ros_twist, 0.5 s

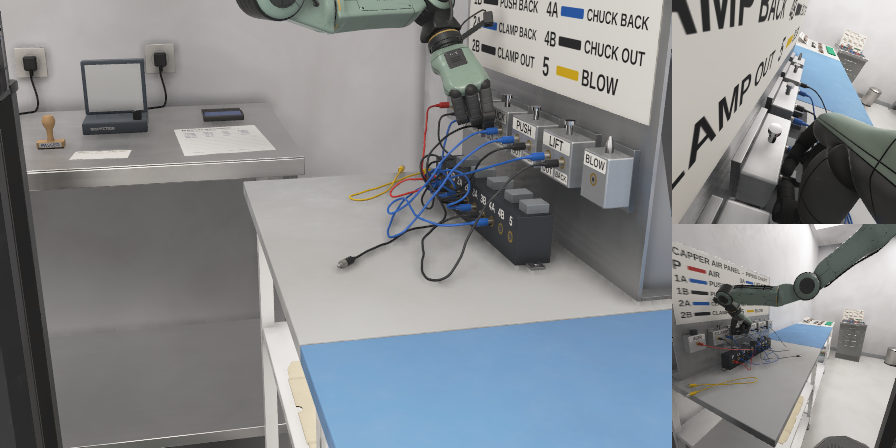R 757 101 158, 29 1 -96, -11 -99 -5, 0, tips 19 43 128, 25 67 131, 8 54 75, -14 52 68. Base. Camera 219 -1326 477, 17 93 -32, 98 -18 -1

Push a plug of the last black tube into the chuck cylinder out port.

twist: {linear: {x: 0.000, y: 0.000, z: 0.000}, angular: {x: 0.00, y: 0.00, z: 0.00}}
gripper: {position: 0.006}
thumb: {thumb_x: 0.001, thumb_y: -0.020, thumb_z: 0.003}
index: {index_x: -0.002, index_y: 0.021, index_z: 0.003}
middle: {middle_x: 0.000, middle_y: -0.001, middle_z: 0.004}
ring: {ring_x: 0.000, ring_y: -0.001, ring_z: 0.003}
cmd_vel: {linear: {x: 0.000, y: 0.000}, angular: {z: 0.000}}
